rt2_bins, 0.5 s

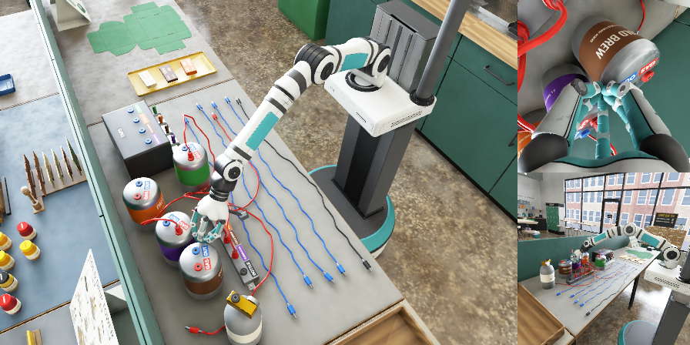R 862 261 165, 55 29 -79, 83 -4 56, 8, tips 0 -14 148, 8 -4 145, 3 8 146, -9 10 148, -11 -4 147. Base. Camera 1008 910 1285, -30 -56 -78, -88 47 0

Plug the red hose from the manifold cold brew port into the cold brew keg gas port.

0 136 135 128 128 128 128 244 128 128 128 130 128 129 126 127 127 128 128 128 128 128 128 128 128 128
